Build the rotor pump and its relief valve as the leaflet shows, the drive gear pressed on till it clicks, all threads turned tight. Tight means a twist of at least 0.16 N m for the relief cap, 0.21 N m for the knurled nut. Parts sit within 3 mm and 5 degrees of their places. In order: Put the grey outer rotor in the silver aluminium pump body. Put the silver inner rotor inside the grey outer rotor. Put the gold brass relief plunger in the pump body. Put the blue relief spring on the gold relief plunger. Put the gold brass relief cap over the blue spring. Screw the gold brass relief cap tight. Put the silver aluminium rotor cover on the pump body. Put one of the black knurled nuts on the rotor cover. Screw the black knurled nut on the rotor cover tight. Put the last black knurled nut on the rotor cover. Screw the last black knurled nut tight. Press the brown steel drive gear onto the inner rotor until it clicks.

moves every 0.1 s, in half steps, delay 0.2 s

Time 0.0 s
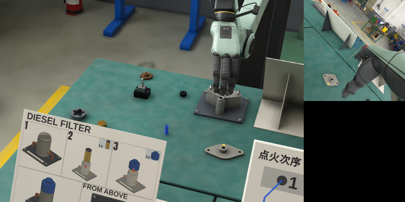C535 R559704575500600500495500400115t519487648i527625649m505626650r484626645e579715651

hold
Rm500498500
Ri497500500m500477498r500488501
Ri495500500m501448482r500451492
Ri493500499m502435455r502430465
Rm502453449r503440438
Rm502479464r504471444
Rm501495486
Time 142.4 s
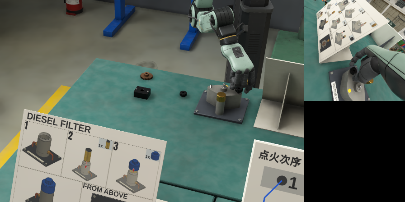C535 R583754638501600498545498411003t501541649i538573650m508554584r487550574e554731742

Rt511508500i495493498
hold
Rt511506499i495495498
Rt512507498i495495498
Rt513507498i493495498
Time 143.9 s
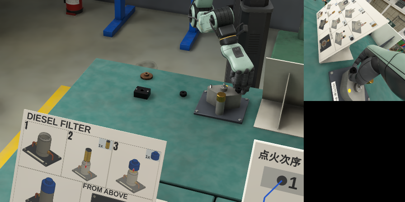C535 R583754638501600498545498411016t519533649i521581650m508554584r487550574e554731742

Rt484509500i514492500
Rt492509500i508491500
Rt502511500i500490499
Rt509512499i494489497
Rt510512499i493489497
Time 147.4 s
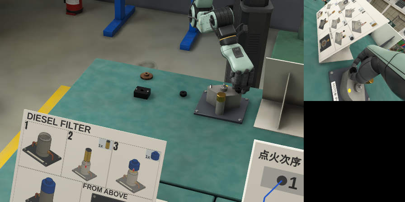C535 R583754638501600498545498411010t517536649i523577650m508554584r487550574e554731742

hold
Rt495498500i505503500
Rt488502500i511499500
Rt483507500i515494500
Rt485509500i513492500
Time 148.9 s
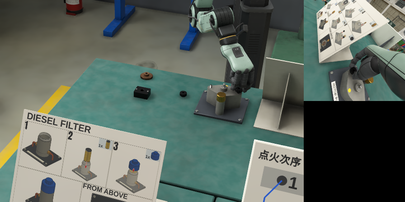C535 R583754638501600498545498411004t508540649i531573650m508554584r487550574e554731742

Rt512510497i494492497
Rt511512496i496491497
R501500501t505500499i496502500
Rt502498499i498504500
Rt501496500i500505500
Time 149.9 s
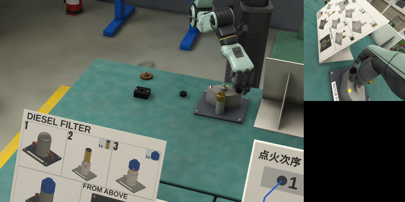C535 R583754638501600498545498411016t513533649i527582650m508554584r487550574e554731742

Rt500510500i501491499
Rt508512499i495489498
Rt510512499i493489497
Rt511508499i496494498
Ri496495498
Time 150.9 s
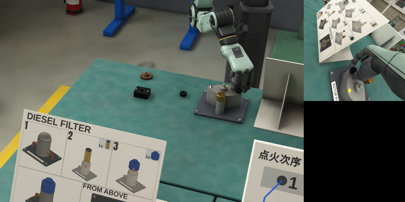C535 R583754638501600498545498411005t507539649i531573650m508554584r487550574e554731742

Rt512512497i495492497
hold
Rt503499499i497503500
Rt502496499i499505500
Rt500496499i501505500
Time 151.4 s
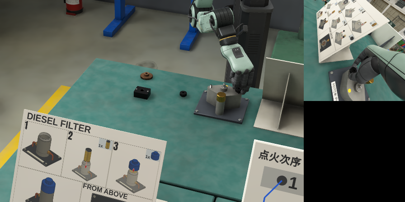C535 R583754638501600498545498411010t518536649i521577650m508554584r487550574e554731742

Rt494498500i506502500
Rt487503500i513498500
Rt483508500i515493500
Rt487510500i512491500
Rt496510500i504491499
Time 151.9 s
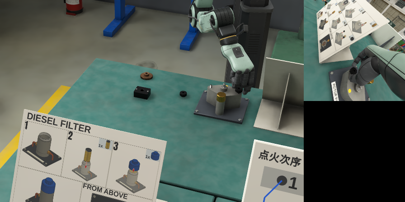C535 R583754638501600498545498411012t507535649i533579650m508554584r487550574e554731742

Rt505511500i497490499
Rt510512499i494489497
Rt511508500i495493499
Ri496495498
Rt511507499i495495498
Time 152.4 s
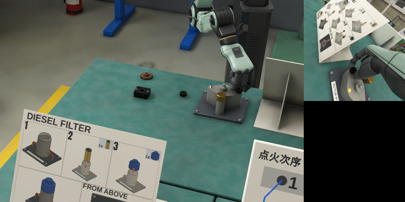C535 R583754638500600498545498411000t503543649i535569650m508554584r487550574e554731742

Rt512507498i495495497
Rt513508497i494495497
Rt513509497i493494497
Rt513510497i493493497
Rt512511497i494492497
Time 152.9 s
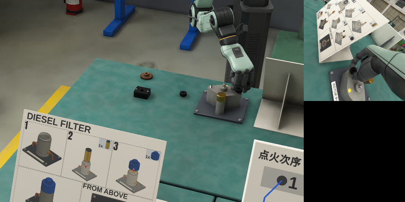C535 R583754638501600498545498411007t510538649i529574650m508554584r487550574e554731742

Rt511512497i496491498
Rt505500499i497502500
Rt502497499i498504500
Rt501496500i500505500
R500500500t496498500i504503500
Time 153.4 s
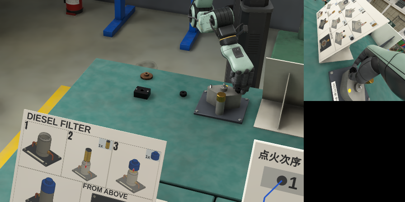C535 R583754638501600498545498411013t519535649i521579650m508554584r487550574e554731742

Rt489501500i510500500
Rt484506500i515495500
Rt484509500i514492500
Rt492509500i508491500
Rt502511500i500490499
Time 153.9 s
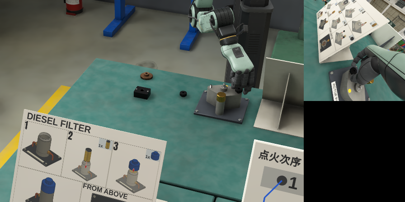C535 R583754638501600498545498411012t506535649i533579650m508554584r487550574e554731742

Rt509512499i494489497
Rt510512499i493489497
Rt511508499i496494498
Rt511507499i496495498
Rt512506499i495495498
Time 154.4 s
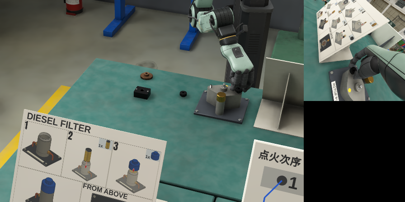C535 R583754638501600498545498411000t503543649i534569650m508554584r487550574e554731742

Rt512506498i494496497
Rt513507497i494495497
Rt513509497i493494497
Rt513510497i494492497
Ri495491497
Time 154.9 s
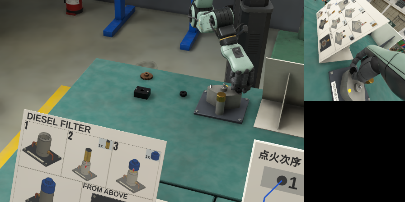C535 R583754638501600498545498411007t510538649i529575650m508554584r487550574e554731742

Rt509512497
Rt503499499i498503500
Rt501496499i499506500
Rt498496499i501505500
Rt492499500i507502500
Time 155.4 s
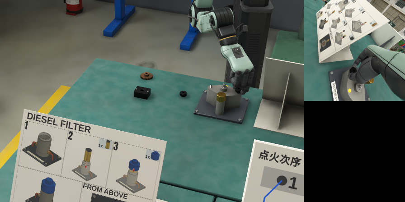C535 R583754638501600498545498411013t519534649i521580650m508554584r487550574e554731742

Rt485504500i513496500
Rt484508500i516492500
Rt489509500i511491500
Rt498510500i503491499
Rt506511500i496490498
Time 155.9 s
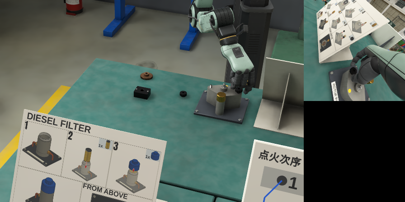C535 R583754638501600498545498411007t502539649i538575650m508554584r487550574e554731742

Rt510512499i493489497
Rt511508500i495493499
Ri496495499
Rt511507499i495495498
Rt512507498i494496497
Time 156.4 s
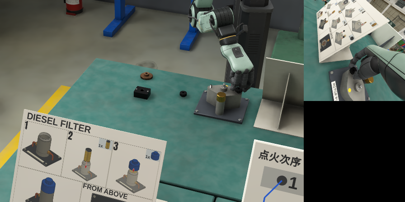C535 R583754638501600498545498411001t504542649i534569650m508554584r487550574e554731742

Rt513508497i493496497
Rt513509497i493494497
Rt513510497i494493497
Rt512511497i495492498
hold
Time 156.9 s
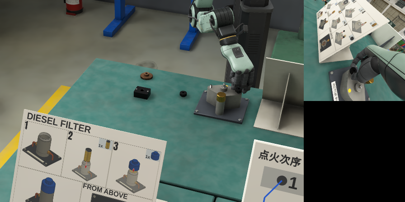C535 R583754638501600498545498411009t512537649i526576650m508554584r487550574e554731742

Rt504500499i497502500
Rt502497500i499505500
Rt500496500i500505500
Rt495498500i505503500
Rt488501500i511498500
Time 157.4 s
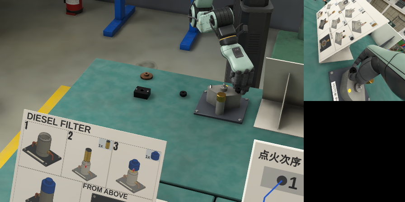C535 R583754638501600498545498411015t519534649i521581650m508554584r487550574e554731742

Rt483507500i515493500
Rt485509500i513491500
Rt494510499i506491499
Rt504511499i499490498
Rt510512499i494489497
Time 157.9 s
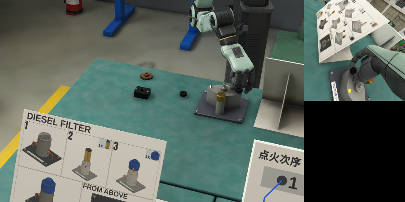C535 R583754638501600498545498411004t500540649i538573650m508554584r487550574e554731742

R500500500t511508500
Rt511507500i496495499
Ri495495498
Rt511507499i494495498
Rt513507497i494495497
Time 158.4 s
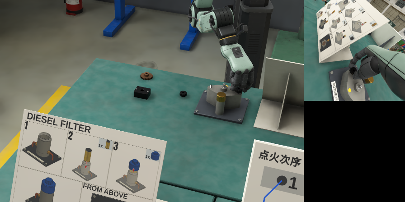C535 R583754638501600498545498411001t504542649i535570650m508554584r487550574e554731742

Rt513508497i493495497
Rt513509497i493494497
Rt513511497i494492497
Rt511512497i496491498
Rt505500499i497502500
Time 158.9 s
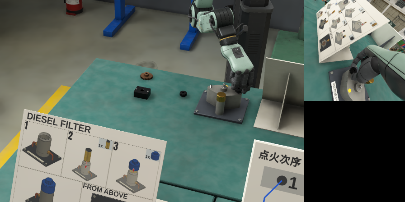C535 R583754638501600498545498411009t513537649i525576650m508554584r487550574e554731742

Rt503498499i498504500
Rt501496500i499505500
Rt498497500i503503500
Rt491500500i509500500
Rt485505500i514495500
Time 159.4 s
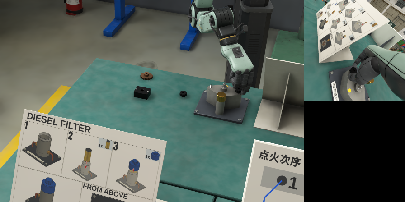C535 R583754638501600498545498411015t519533649i521581650m508554584r487550574e554731742

Rt484509500i515492500
Rt490509500i509492500
Rt500510499i501491499
Rt508512499i495489498
Rt510512499i494489497
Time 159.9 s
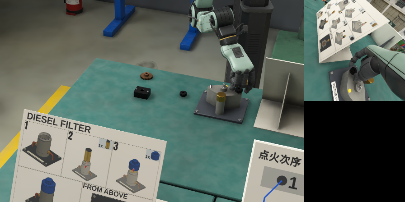C535 R583754638501600498545498411004t500540649i539574650m508554584r487550574e554731742

Rt511507500i496494498
Ri496495498
Rt512506499i495495498
Rt512507498i494495497
Rt513508497i493495497
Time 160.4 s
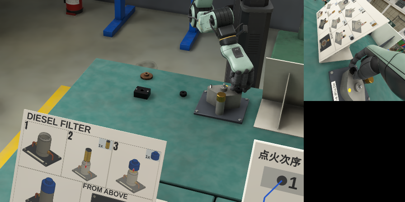C535 R583754638500600498545498411001t505542649i534571650m508554584r487550574e554731742

Rt513509497i493494497
Rt512510497i493493497
Rt511511497i494491497
Rt510512496
Rt504499499i498502500
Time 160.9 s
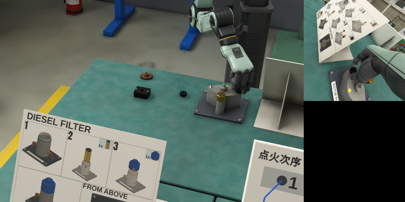C535 R583754638501600498545498411010t514536649i524577650m508554584r487550574e554731742

Rt502496499i500505500
Rt499496500i501505500
R501500501t493499500i506503500
Rt486503500i512498500
Rt484508500i516493500
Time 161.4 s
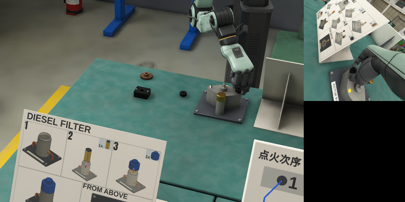C535 R583754638501600498545498411016t519532649i521582650m508554584r487550574e554731742

Rt488509500i512491500
Rt496510500i504491499
Rt505511499i497490498
Rt510512499i494488497
Rt511508500i495493499
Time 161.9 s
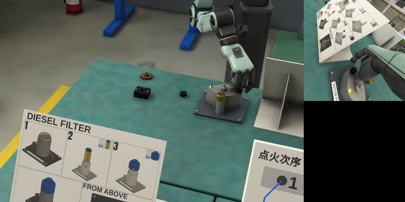C535 R583754638500600498545498411002t501542649i538572650m508554584r487550574e554731742

hold
Rt511507499i495495498
Rt512507498i495495497
Rt513508498i494495497
Rt513509497i493494497
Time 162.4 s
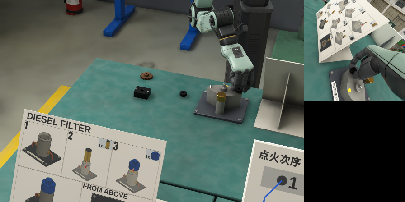C535 R583754638501600498545498411002t505541649i533571650m508554584r487550574e554731742

Rt513510497i493493497
Rt512511496i494492497
Rt510512496i496491497
Rt504500499i496502500
Rt502497500i499504500
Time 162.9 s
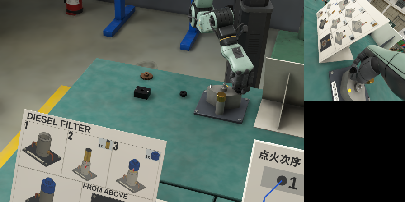C535 R583754638501600498545498411010t517536649i522577650m508554584r487550574e554731742

Rt501496500i500505500
Rt496497500i504503500
Rt489501500i510500500
Rt484506500i515495500
Rt484509500i514492500
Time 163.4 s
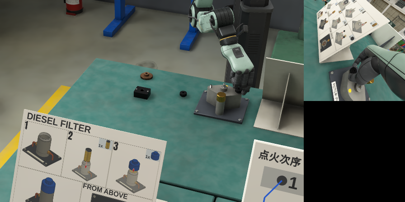C535 R583754638501600498545498411016t515532649i525582650m508554584r487550574e554731742

Rt492509500i507491500
Rt502510500i500490499
Rt509512499i494489497
Rt510512499i494489497
Rt511508499i496495498
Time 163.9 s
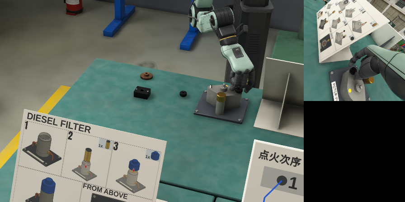C535 R583754638500600498545498411001t502542649i537570650m508554584r487550574e554731742

Rt511507499i496495498
Rt512506499i495496498
Rt513507498i494496498
Rt513508498i493495498
Rt513509497i493494497
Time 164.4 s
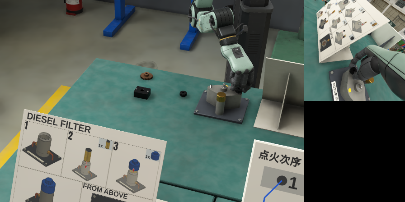C535 R583754638501600498545498411003t506540649i532571650m508554584r487550574e554731742

Rt512510497i493493497
Rt511511497i495491497
Rt509512496
Rt502498499i498503500
Rt500496499i499505500
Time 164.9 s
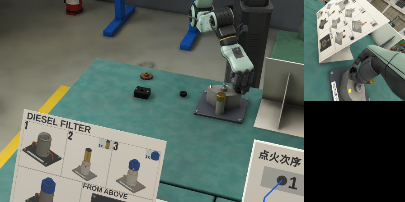C535 R583754638501600498545498411010t519536649i521577650m508554584r487550574e554731742

Rt498496500i502505500
Rt492499500i508502500
Rt486504500i514497500
Rt483508500i515492500
Rt488509500i510491500
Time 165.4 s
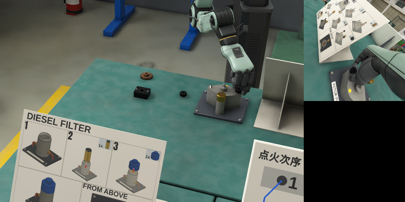C535 R583754638501600498545498411016t515533649i526582650m508554584r487550574e554731742

Rt498510500i503491499
Rt506512499i496490498
Rt510512499i494489497
Rt511508500i495493499
Ri496495498
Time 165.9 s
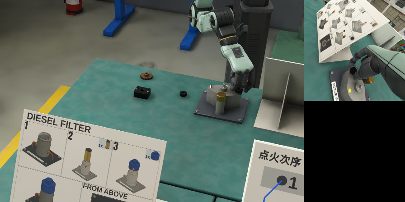C535 R583754638500600498545498411000t502543649i536569649m508554584r487550574e554731742

R501500499t511506499i495495498
Rt512507498i494495497
Rt513508497i494495497
Rt513509497i493494497
Rt513510497i493493497
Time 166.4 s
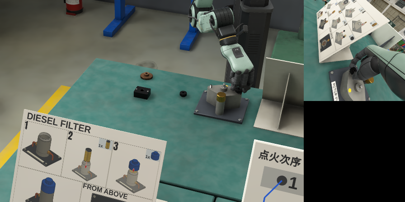C535 R583754638501600498545498411005t507539649i531573650m508554584r487550574e554731742

Rt512511497i494492497
Rt510512497
Rt504500499i498502500
Rt502497499i499505500
Rt500496499i500505500
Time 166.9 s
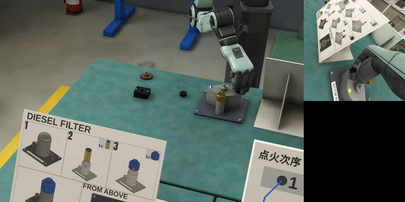C535 R583754638501600498545498411010t518536649i521577650m508554584r487550574e554731742

Rt495498500i505503500
Rt488501500i511498500
Rt484507500i516493500
Rt486509500i514491500
Rt494510500i506491500
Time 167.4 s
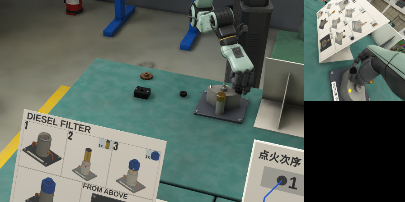C535 R583754638501600498545498411013t508534649i532580650m508554584r487550574e554731742

Rt503511500i498490499
Rt509512499i493489497
Rt511508500i494492498
Ri496495498
Rt511507499i496495498
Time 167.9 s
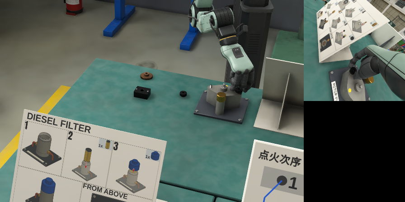C535 R583754638500600498545498411000t503543649i535569650m508554584r487550574e554731742

Rt512507498i495495497
Rt513507498i494495498
Rt513508497i493495497
Rt513510497i493493497
Rt512511497i494492497
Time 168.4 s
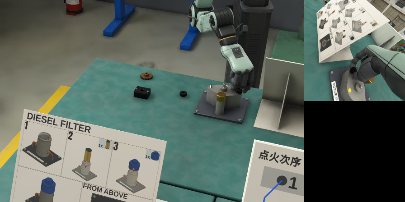C535 R583754638501600498545498411007t510538649i529574650m508554584r487550574e554731742

Rt511512497i496491498
Rt505500499i496502500
Rt503498500i498504500
Rt501496500i499505500
Rt498497500i503503500
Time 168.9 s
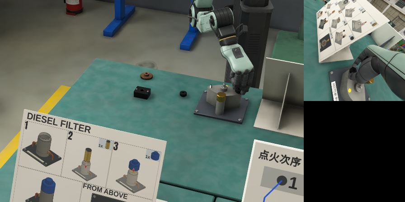C535 R583754638501600498545498411012t518535649i521579651m508554584r487550574e554731742

Rt491500500i509500500
Rt485505500i515495500
Rt484509500i515492500
Rt490509499i509492499
Rt500510499i501491499
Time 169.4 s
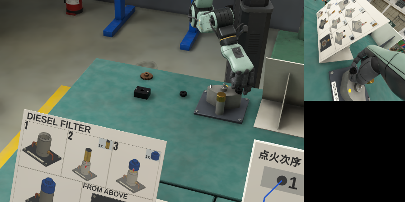C535 R583754638501600498545498411012t507535650i533579651m508554584r487550574e554731742

Rt507511499i495489498
Rt510512499i494489497
Rt510508500i495494498
Rt511507500
Rt512507499i495495498
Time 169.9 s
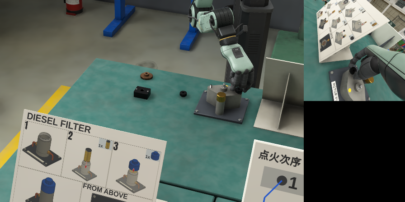C535 R583754638501600498545498411000t503543649i535569650m508554584r487550574e554731742

Rt512507498i494495497
Rt513508497i493495497
Rt513509497i493494497
Rt513510497i494493497
Rt511511497i494491497
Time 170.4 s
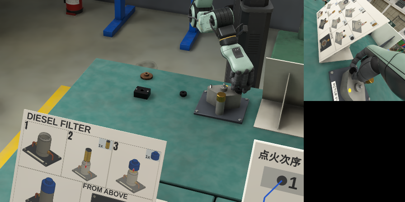C535 R583754638500600498545498411007t510538649i529575650m508554584r487550574e554731742

Rt509512496
Rt503499499i497502500
Rt501496499i500505500
Rt499496500i501505500
R500500500t493498500i506503500
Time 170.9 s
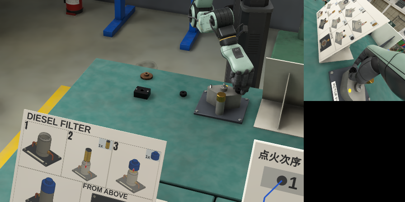C535 R583754638501600498545498411013t519534649i520579650m508554584r487550574e554731742

Rt487503500i512498500
Rt484508500i516493500
Rt487510500i512491500
Rt496510500i505491499
Rt505511499i497490498
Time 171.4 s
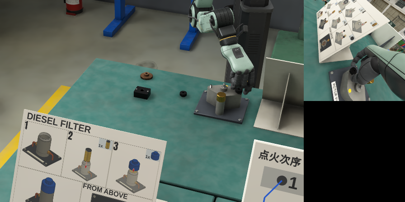C535 R583754638501600498545498411008t502538649i537576650m508554584r487550574e554731742

Rt510512499i494488497
Rt511508500i494492499
Rt511507500i496495499
Rt511507499i495495498
Rt512507498i495495497
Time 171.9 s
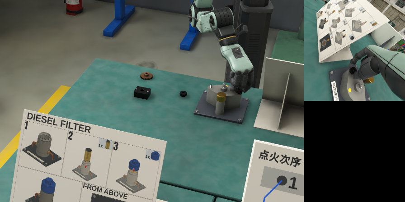C535 R583754638501600498545498411000t503543649i535569650m508554584r487550574e554731742

Rt513508498i494495497
Rt513508497i493494497
Rt513510497i493493497
Rt513511497i494492497
Ri496491497
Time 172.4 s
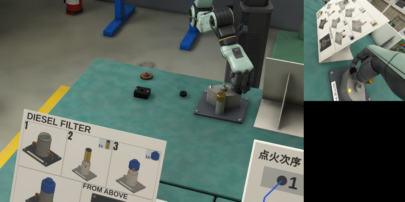C535 R583754638501600498545498411008t511537649i527575650m508554584r487550574e554731742

Rt505500499i497502500
Rt502497499i499504500
Rt501496499i500505500
Rt496497500i504503500
Rt489501500i510500500
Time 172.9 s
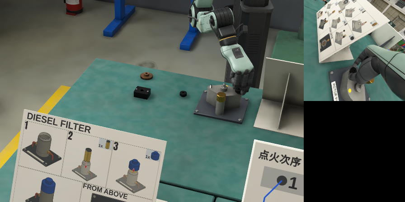C535 R583754638501600498545498411014t519534649i521580650m508554584r487550574e554731742

Rt484506500i515495500
Rt484509500i514492500
Rt492510500i507491500
Rt502511500i500490499
Rt509512499i494488497
